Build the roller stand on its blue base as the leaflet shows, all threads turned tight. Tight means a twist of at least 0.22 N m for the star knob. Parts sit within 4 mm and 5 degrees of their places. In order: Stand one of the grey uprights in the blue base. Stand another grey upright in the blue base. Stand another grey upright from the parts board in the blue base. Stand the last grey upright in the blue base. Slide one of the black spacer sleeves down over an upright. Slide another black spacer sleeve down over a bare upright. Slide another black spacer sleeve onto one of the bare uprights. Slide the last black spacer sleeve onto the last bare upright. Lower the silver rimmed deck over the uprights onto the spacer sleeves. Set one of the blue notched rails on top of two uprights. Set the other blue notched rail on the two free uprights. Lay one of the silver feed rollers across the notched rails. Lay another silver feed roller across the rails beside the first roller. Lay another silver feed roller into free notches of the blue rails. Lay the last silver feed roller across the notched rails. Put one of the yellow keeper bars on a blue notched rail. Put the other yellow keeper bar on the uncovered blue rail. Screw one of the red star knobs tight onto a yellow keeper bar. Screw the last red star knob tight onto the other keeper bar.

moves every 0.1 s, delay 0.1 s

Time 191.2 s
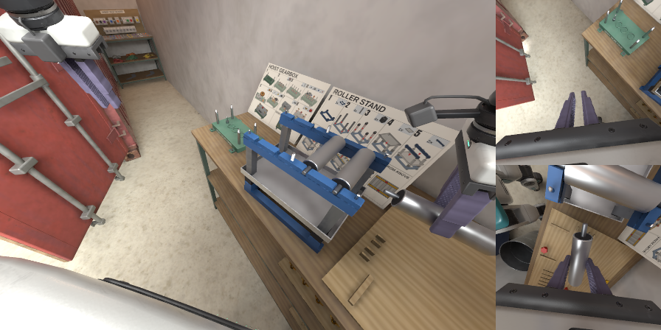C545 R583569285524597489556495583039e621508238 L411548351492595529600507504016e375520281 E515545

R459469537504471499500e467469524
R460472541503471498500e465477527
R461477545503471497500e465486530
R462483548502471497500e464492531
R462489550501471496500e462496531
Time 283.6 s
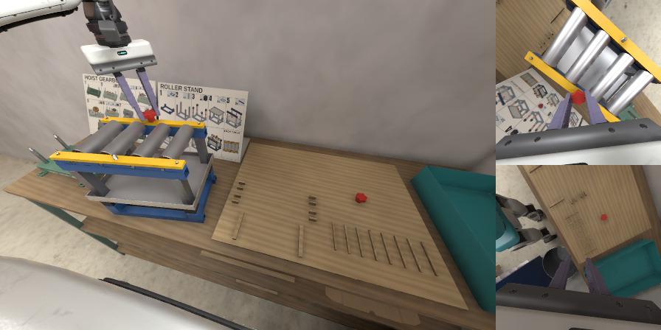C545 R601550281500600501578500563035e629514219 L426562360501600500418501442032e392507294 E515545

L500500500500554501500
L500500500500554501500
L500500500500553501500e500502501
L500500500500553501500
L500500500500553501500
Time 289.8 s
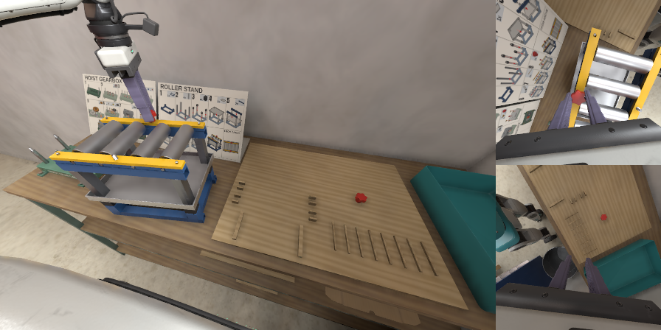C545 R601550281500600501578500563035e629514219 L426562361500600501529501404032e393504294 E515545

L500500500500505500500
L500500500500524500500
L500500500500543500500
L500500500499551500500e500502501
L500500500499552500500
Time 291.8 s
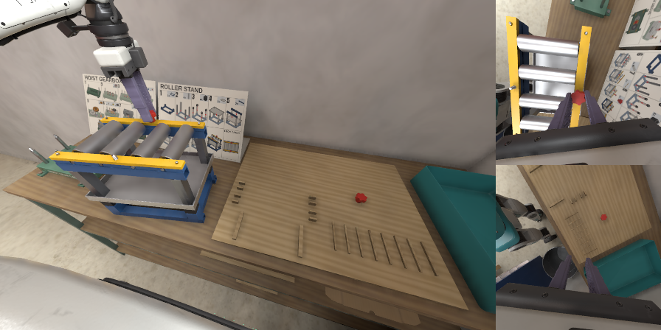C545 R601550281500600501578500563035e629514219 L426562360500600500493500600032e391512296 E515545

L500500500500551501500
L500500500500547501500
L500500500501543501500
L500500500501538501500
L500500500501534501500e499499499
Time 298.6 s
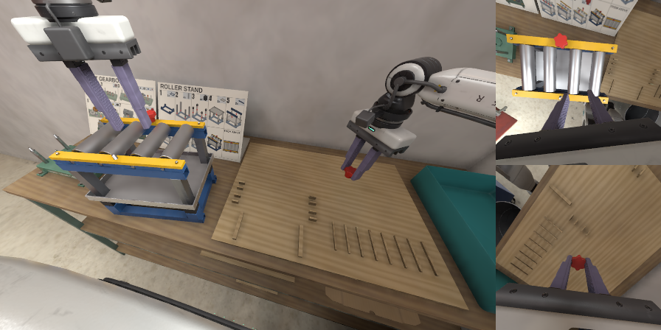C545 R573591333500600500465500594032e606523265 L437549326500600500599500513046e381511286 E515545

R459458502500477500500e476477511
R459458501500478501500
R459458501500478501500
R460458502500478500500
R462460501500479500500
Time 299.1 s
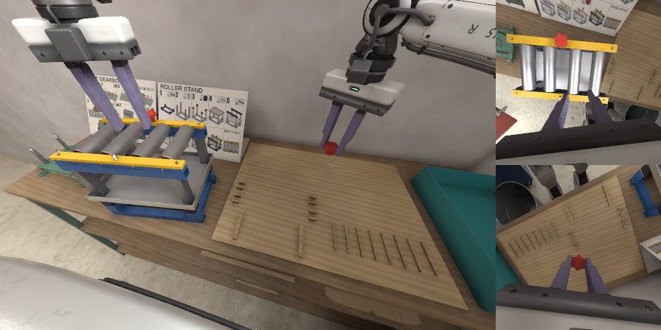C545 R551568334500600500429500570032e592512272 L437549326500600500599500513046e381511286 E515545

R466464501500482500500
R475474501500488500500
R485484501500494500500
R494493500
R499498500
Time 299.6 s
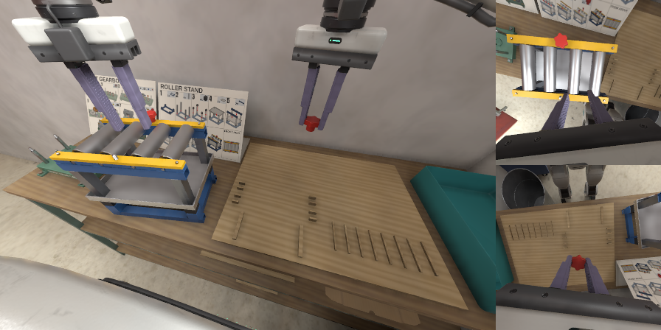C545 R535552334501600500412501548032e577505276 L437549326500600500599500513046e381511286 E515545

R500500500
hold
hold
B500500505
B500500515
B500500525
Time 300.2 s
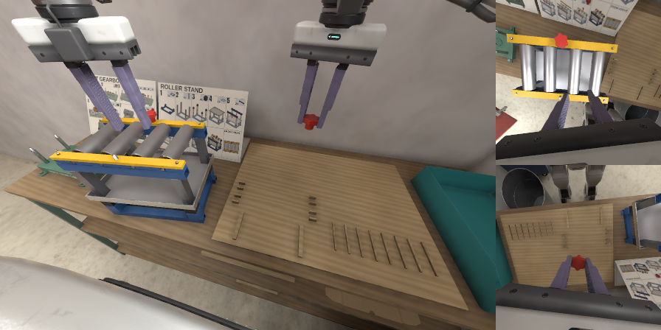C545 R534551334500600500412500548032e576505276 L437549326500600500599500513046e381511286 E515545

R498500500500499500500 B500500535
L499500500 B500500544
L499500499 B500500553
B500500560
R499500500 L499500500 B500500566
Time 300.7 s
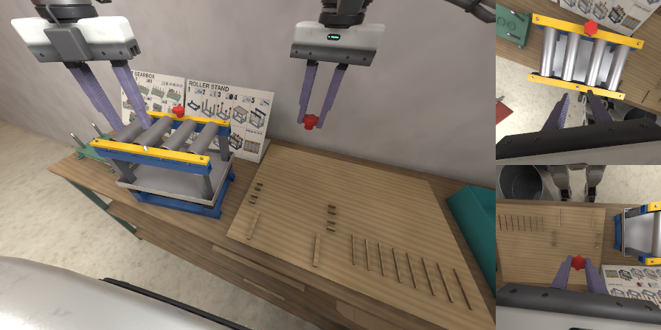C545 R534551334500600500412500547032e576505276 L437549326500600500599500513046e381511286 E515545

R499500501501500500500 L499500500 B500500571
B500500575
B500500578
B500500579
B500500578
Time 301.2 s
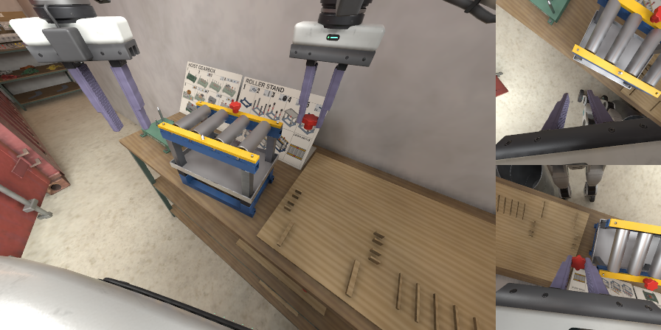C545 R534551334500600500412500547032e576505276 L436549326500600500599500513046e381512285 E515545

B500500577
B500500574
B500500569
B500500563
B500500557
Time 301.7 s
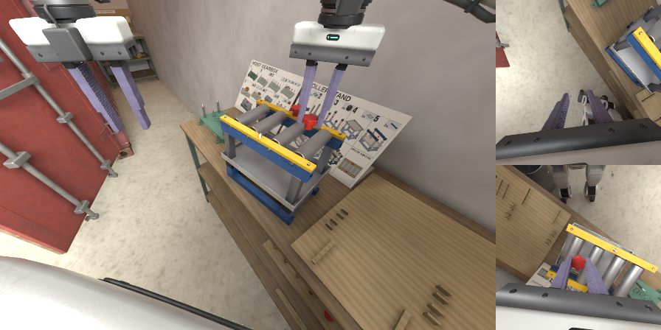C545 R534551334500600500412500547032e576505276 L436549326500600500599500513046e381512285 E515545

B500500549
R501500499 L501500500 B500500540
B500500531
B500500521
B500500510
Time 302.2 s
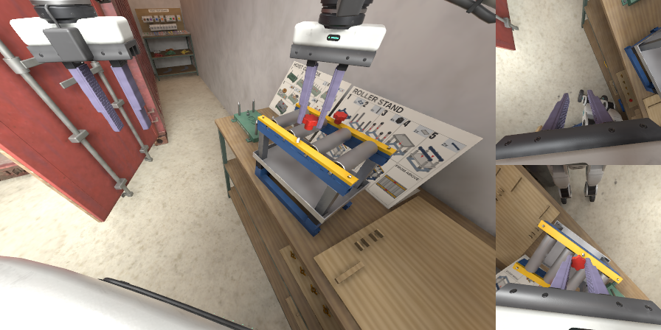C545 R534551334500600500412500547032e577505276 L437549326500600500599500513046e381512286 E515545

R501500500 L501500501
hold
R501500500
hold
hold
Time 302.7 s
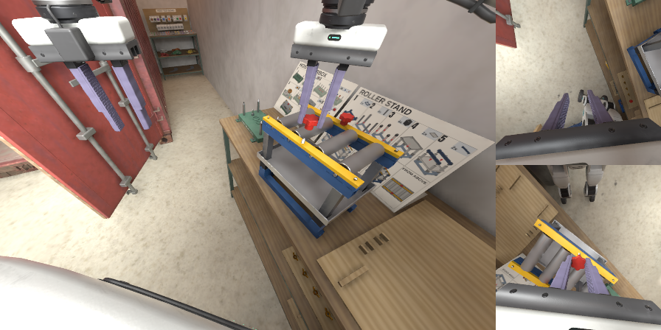C545 R534551334500600500412500547032e577505276 L437549326500600500599500513046e381511286 E515545

hold
R500501500
R499505500
R498509501
R499510501
R499509501
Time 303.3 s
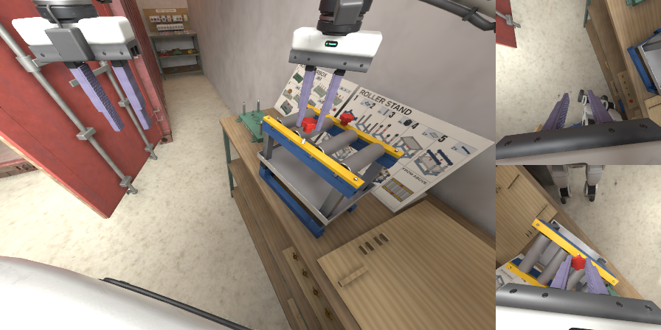C545 R534554334500600500412500547032e577506276 L437549326500600500599500513046e381511286 E515545

R499506501
R499503500
R500501500
hold
hold
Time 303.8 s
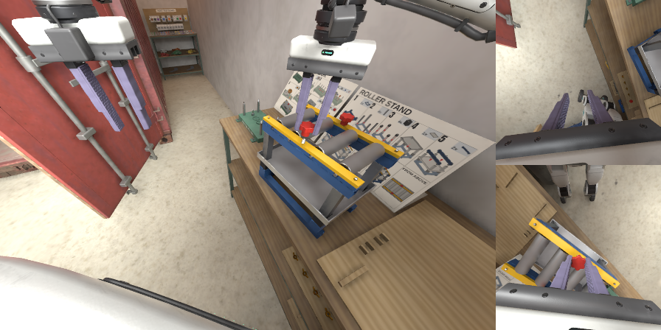C545 R534556335500600500412500547032e578507276 L437549326500600500599500513046e381511286 E515545

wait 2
R500502499
R500504499499500500500
R501507500
R500508500
R500508500
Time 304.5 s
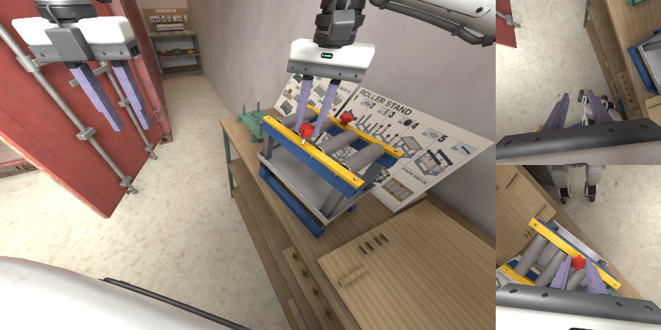C545 R534558334500600500412500547032e578508277 L437549326500600500599500513046e381511286 E515545

R500507500
R500506500
R500504500
hold
hold
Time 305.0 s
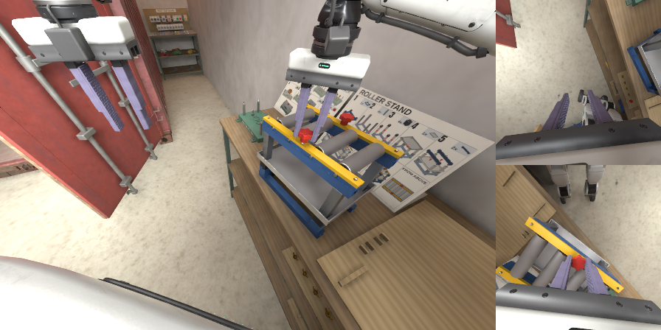C545 R534561335500600500412500547032e579510277 L437549326500600500599500513046e381511286 E515545

R500502500500521500500
R500502500500543500500
R500502500500552500500
R500502500500553500500
R500502500500553500500
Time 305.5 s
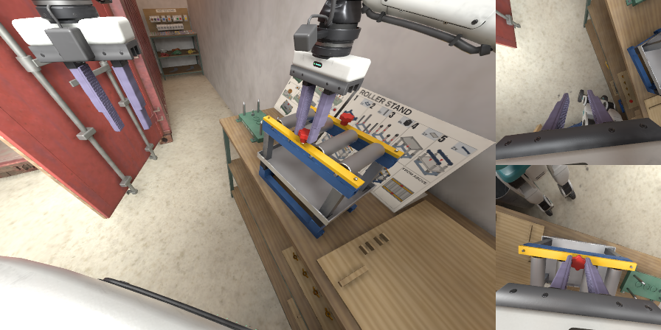C545 R534561335500600500454500589032e579509277 L437549326500600500599500513046e381511286 E515545

R500502500500552500500e500493497
R501502500500552500500
R501502499500553499500
R501502499500553499500
R501502499500553499500
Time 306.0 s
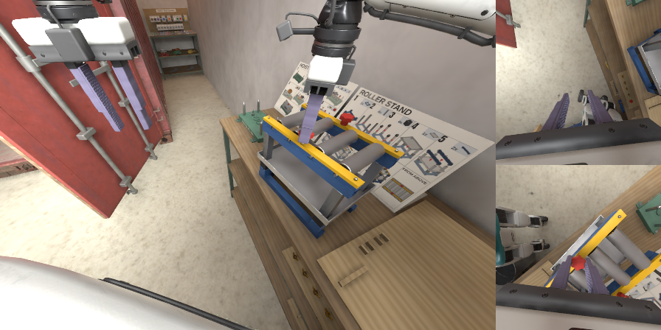C545 R534561335500600500549500587032e579505275 L437549326500600500599500513046e381511286 E515545

R501502499500553499500
R500502499500552499500e497492497
R500502498499552499500
R500502498499553499500
R500502498499553499500
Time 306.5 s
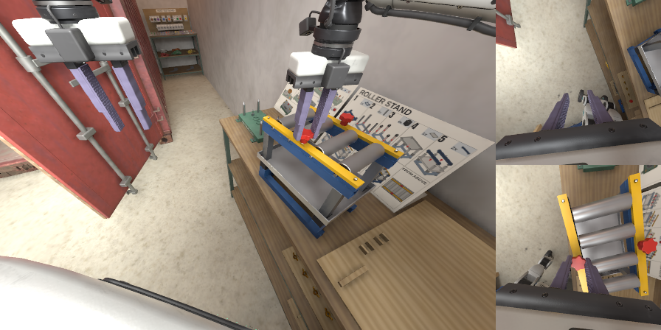C545 R534561335500600500600500508032e578502274 L437549326500600500599500513046e381511286 E515545

R500502498499552499500
R500502498499552499500e494491496
R500502498499552499500
R499502498499553500500
R499502498499553500500
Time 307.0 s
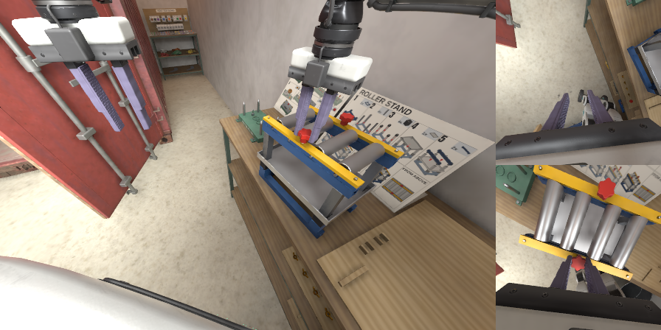C545 R534561335500600501562501421032e576497272 L437549326500600500599500513046e381511286 E515545

R499502499499552500500
R499502499499552500500
R499502499499553500500
R499502499499549500500e491491497
R499502499499530500500
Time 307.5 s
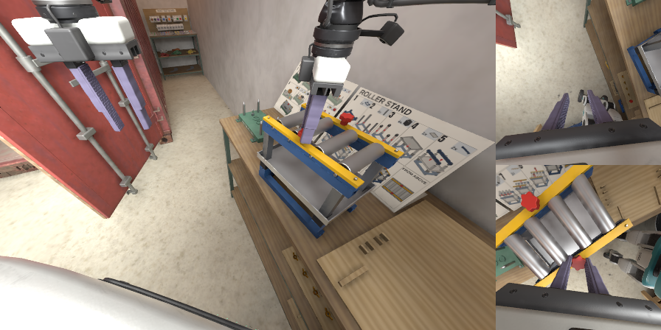C545 R534561335500600500461500408032e572492270 L437549326500600500599500513046e381511286 E515545

R499502499499511500500
hold
hold
R500500500500500500500
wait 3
R500500500500500500511
hold
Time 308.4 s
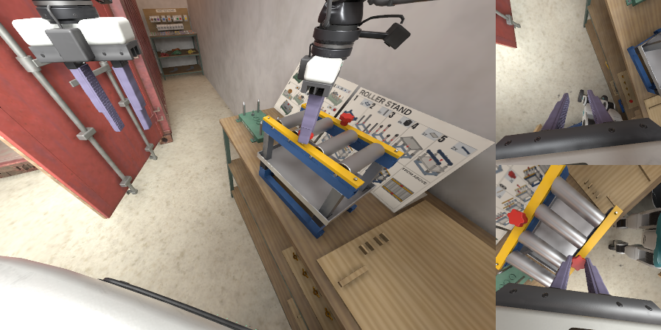C545 R534561335500600500452501412032e571492269 L437549326500600500599500513046e381511286 E515545

hold
hold
R500500500500498500500
R500501500499482500500
R499502500499461500500
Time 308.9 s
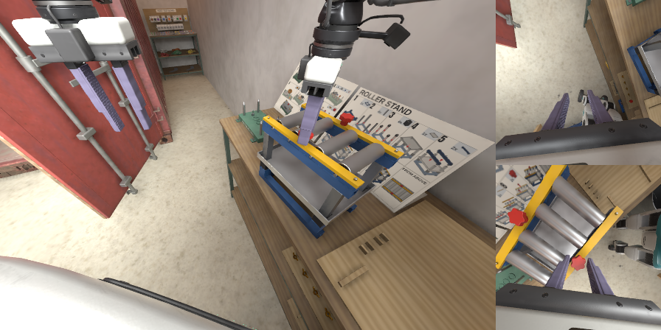C545 R534561335500600500456500410043e571492269 L437549326500600500599500513046e381511286 E515545

R499502500499450500500
R500501499499447500500
R500500499500447500500
R500500500500447500500
R500500500500447500500
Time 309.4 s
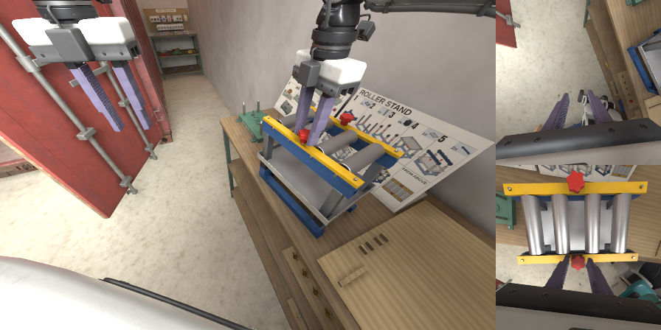C545 R534562334501600500547499412043e574496272 L437549326500600500599500513046e381511286 E515545

R500500501500447500500
R500500500500446500500
R500500500500446500500e503505502
R500501500500447500500
R500500500500447500500
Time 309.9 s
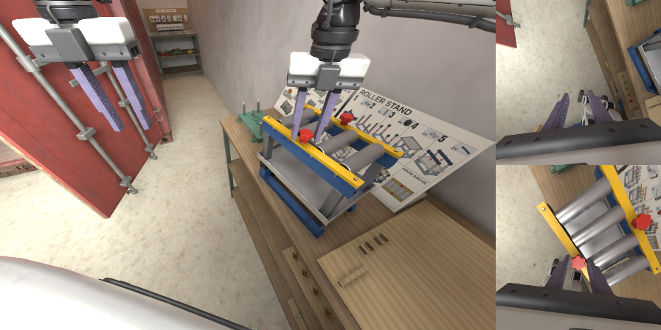C545 R534562334501600501600499494043e577500273 L437549326500600500599500513046e381511286 E515545

R501500500500447500500
R500500500500447499500
R499501500499447499500
R499500500499447500500
R500500501500447500500e503504501
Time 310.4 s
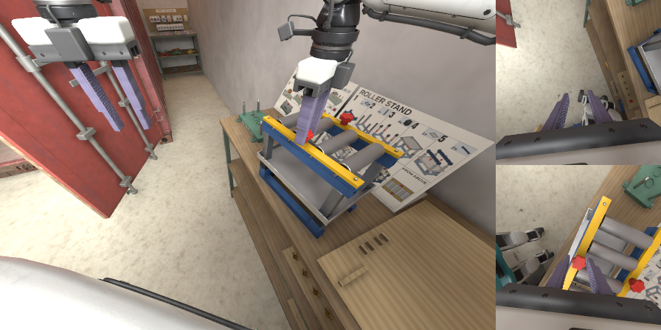C545 R534562334501600501559498581043e579504275 L437549326500600500599500513046e381511286 E515545

R501500500500447500500
R500500500500447500500
R500500500499447500500
R500500500499447500500
R499500500500447500500
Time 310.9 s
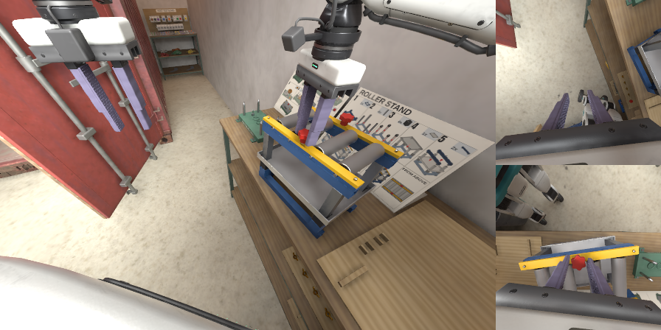C545 R534562335500600501463499593043e580508276 L437549326500600500599500513046e381511286 E515545

R500500500500447500500
R500500500500447500500
R500501500500447499500e499502501
R500500500500448499500
R500499500500464500500
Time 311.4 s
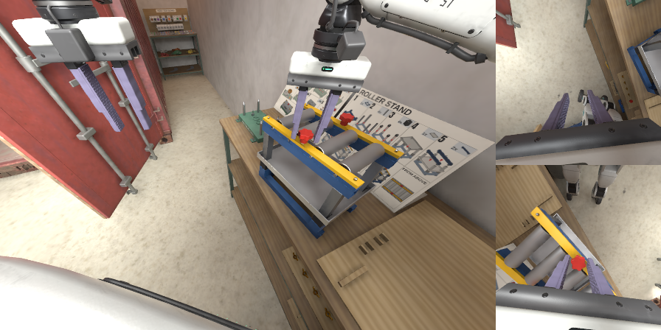C545 R534562335500600501402500519043e580511277 L437549326500600500599500513046e381511286 E515545

R500500500
R500500500500498500500
R500500500500500500460
R500500500500500500460
R500500500500500500460
hold
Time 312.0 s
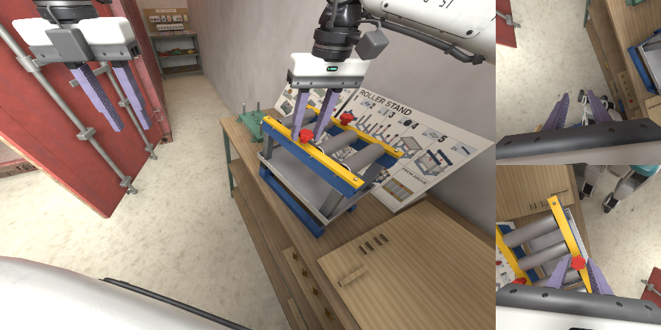C545 R534562335499600500400499497043e580511277 L437549326500600500599500513046e381511286 E515545

R500500500500500500463
hold
R500500500500502500500
R500500500500519500500
R500500500500540500500
R500500500500552500500
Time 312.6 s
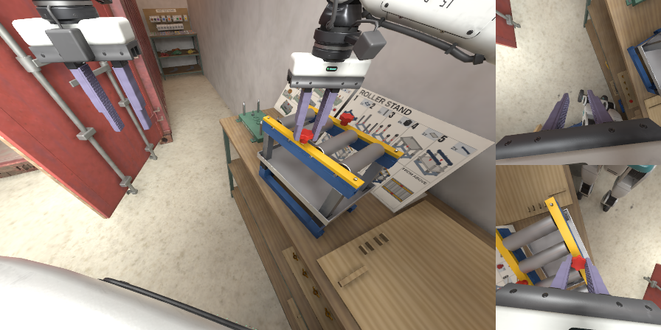C545 R534562335499600500400499509032e580511277 L437549326500600500599500513046e381511286 E515545

R500500500500555500500
R500500500500555500500
R500500500500555500500e499492497
R500500500500555500500
R500500500500555500500
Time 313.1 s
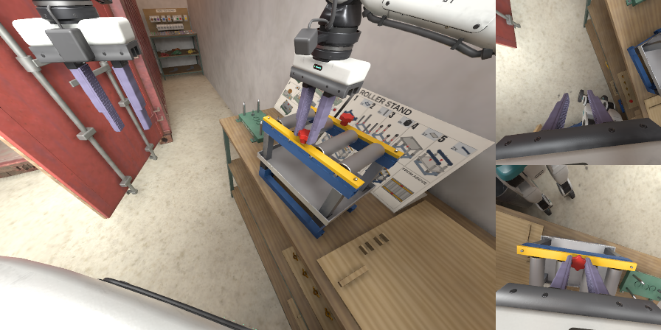C545 R534562335500600501455499589032e580508276 L437549326500600500599500513046e381511286 E515545

R500500500500555500500
R501500500500555500500
R501500500501555500500
R501500499501555500500e498491497
R501500499500555500500
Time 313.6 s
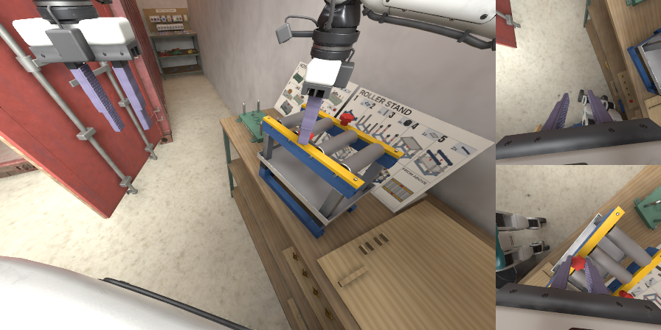C545 R534562335501600501554499584032e579505275 L437549326500600500599500513046e381511286 E515545

R500500499501555500500
R500500499501555499500
R500500499500555500500
R500500499500555500500
R500500499500555499500e494490496
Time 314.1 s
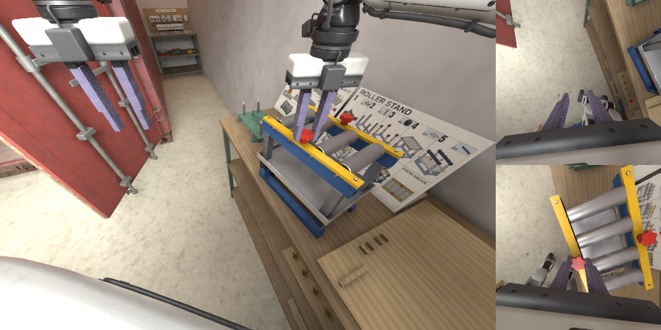C545 R534562335501600500600499496032e577502274 L437549326500600500599500513046e381511286 E515545

R500500499500554499500
R500500499500554499500
R500500499500555499500
R500500499500555499500
R500500499500555499500
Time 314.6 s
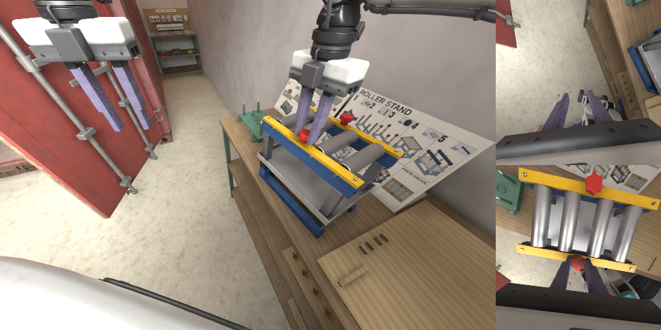C545 R534562335500600499548499412032e575497272 L437549326500600500599500513046e381511286 E515545

R500500499500555499500
R499500499500555499500e492489495
R499500499500553500500
R499500499500536500500
R500500500500515499500
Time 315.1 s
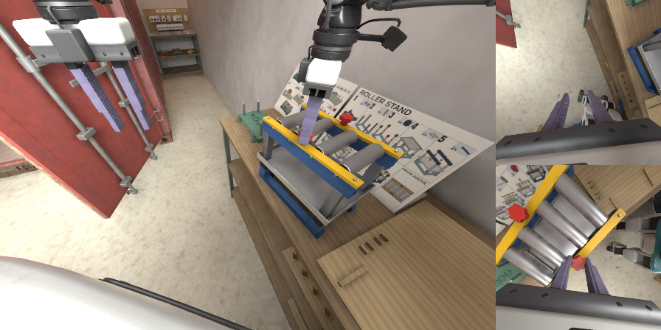C545 R534562334500600500450500414032e572493270 L437549326500600500599500513046e381511286 E515545

hold
R500500500
R500500500500499500511
hold
hold
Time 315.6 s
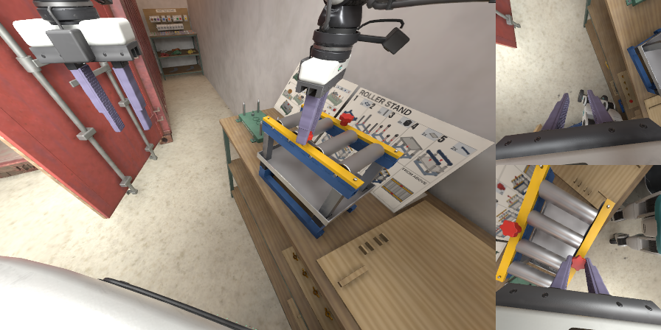C545 R534562334499600500439499421032e572492270 L437549326500600500599500513046e381511286 E515545

hold
R500500500500499499500
R500500500500482500500
R500500500500461500500
R501501500500450500500
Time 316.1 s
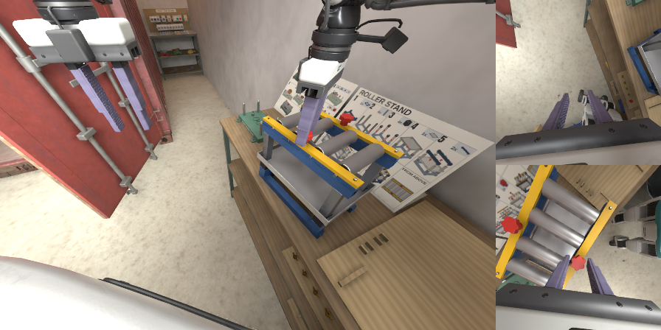C545 R534562334500600500448500414043e572493270 L437549326500600500599500513046e381511286 E515545

R500501500500447500500
R500500500500447500500
R500500500500447500500
R500500500500447501500
R500500500500447501500e504505501
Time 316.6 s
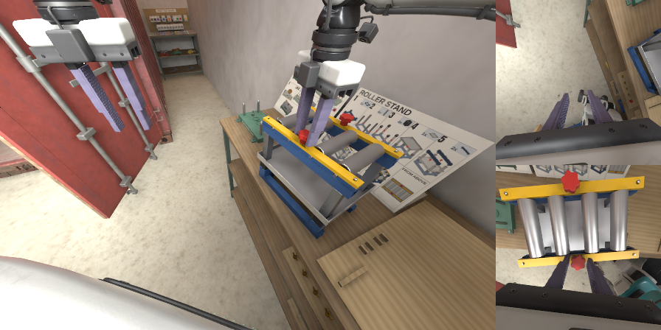C545 R534562334500600500542500409043e575497272 L437549326500600500599500513046e381511286 E515545

R500500500501447500500
R499500500501446500500
R500500500500446500500
R501500500500447500500
R500500500500447500500
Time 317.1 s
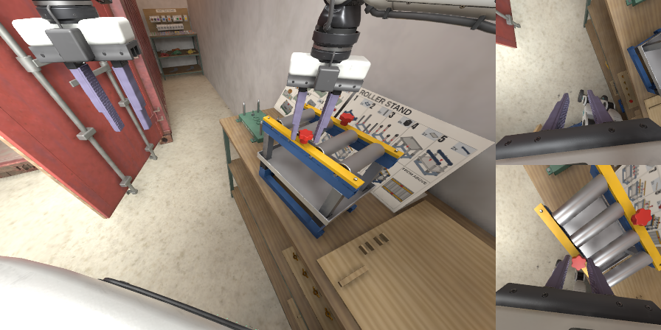C545 R534562334500600500599500488043e578501273 L437549326500600500599500513046e381511286 E515545

R500500500500447500500
R500500501500447501500
R500500500500447501500
R500500500500447500500
R500500500500447500500e500503501
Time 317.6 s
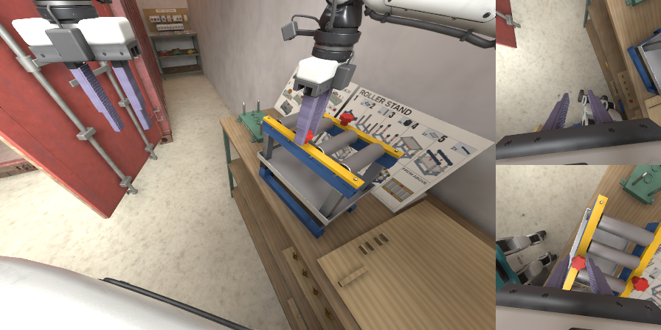C545 R534562334499600500564501577043e579506275 L437549326500600500599500513046e381511286 E515545

R499500500500447500500
R500500500501447500500
R500501500500447500500
R500500500500447500500
R500500500500447500500
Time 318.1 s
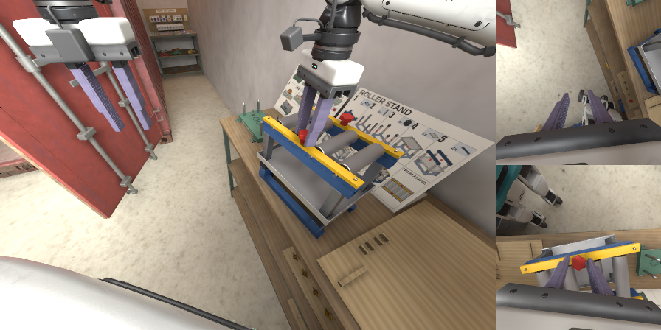C545 R534562335499600500469500595043e580509276 L437549326500600500599500513046e381511286 E515545

R500500500500447500500
R500500499500447500500
R500500500500448500500
R500500500500464500500
R500500500500486500500
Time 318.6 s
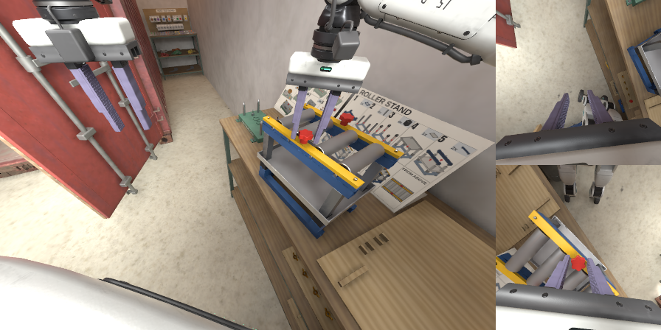C545 R534562334499600499403500526043e580512278 L437549326500600500599500513046e381511286 E515545

hold
R500500500500500500460
R500500500500500500460
R500500500500500500460
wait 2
R500500500500500500490
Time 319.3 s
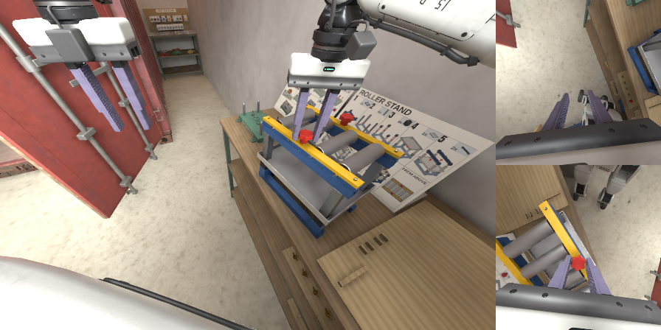C545 R534562334500600499401500513033e580512278 L437549326500600500599500513046e381511286 E515545

R500500500500502500490
R500500500500519500490
R500500500500539500500e500494498
R500500500500550500500
R500500500500553500500
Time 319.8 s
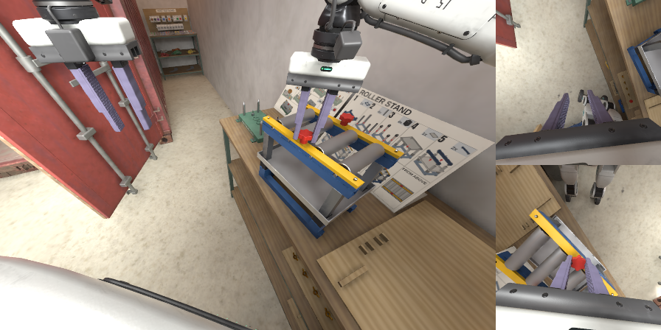C545 R534562334499600500409500541032e580511277 L437549326500600500599500513046e381511286 E515545

R500500500499553500500
R500500500499553500500
R500500500499554500500
R500500499499554500500
R500500499499553500500e498491497
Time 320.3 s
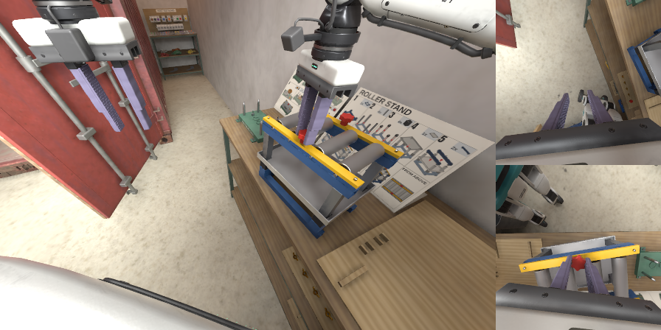C545 R534562335499600500486500599032e580508276 L437549326500600500599500513046e381511286 E515545

R500500499499553500500
R500500499499553500500
R500500499499553500500
R500500499499553500500
R500500499499554500500
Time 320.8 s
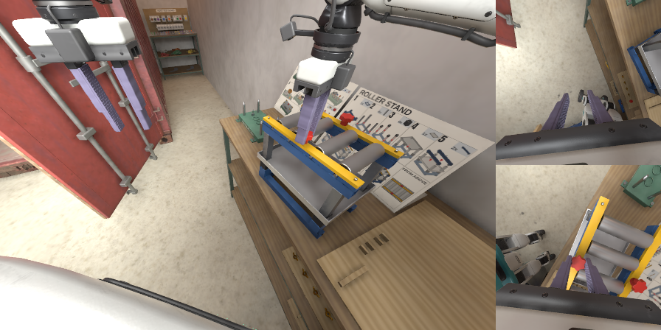C545 R534562335500600501576500565032e579504275 L437549326500600500599500513046e381511286 E515545

R500500499499554500500
R500500499499553501500
R500500499499553501500e496491496
R500500499499553500500
R499500499499553500500
